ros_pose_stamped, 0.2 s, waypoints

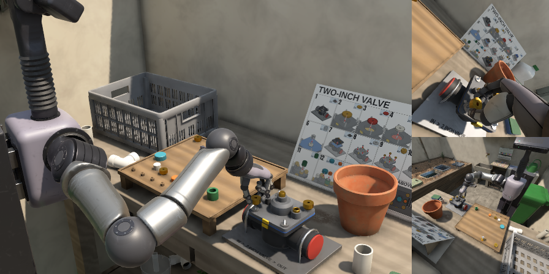R 429 -335 137, 0 1 -100, 100 -4 0, 19, tips 12 24 104, 20 55 105, 4 55 105, -8 37 47. Base. Camera -179 -1133 768, 47 78 -42, 85 -53 -4
pose: {position: {x: 0.4286, y: -0.3349, z: 0.1366}, orientation: {x: -0.722, y: -0.692, z: -0.001, w: 0.003}}
gripper: {position: 0.0187}
thumb: {thumb_x: 0.0122, thumb_y: 0.0237, thumb_z: 0.1043}
index: {index_x: 0.0197, index_y: 0.0547, index_z: 0.1048}
middle: {middle_x: 0.0044, middle_y: 0.0552, middle_z: 0.1047}
ring: {ring_x: -0.0083, ring_y: 0.0366, ring_z: 0.0465}
base: {forward: 0.0000, left: 0.0000, turn_left: 0.000}

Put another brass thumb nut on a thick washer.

pose: {position: {x: 0.4281, y: -0.3346, z: 0.1299}, orientation: {x: -0.722, y: -0.692, z: -0.001, w: 0.003}}
gripper: {position: 0.0038}
thumb: {thumb_x: 0.0136, thumb_y: 0.0367, thumb_z: 0.1009}
index: {index_x: 0.0187, index_y: 0.0490, index_z: 0.1036}
middle: {middle_x: 0.0050, middle_y: 0.0496, middle_z: 0.1026}
ring: {ring_x: -0.0083, ring_y: 0.0367, ring_z: 0.0466}
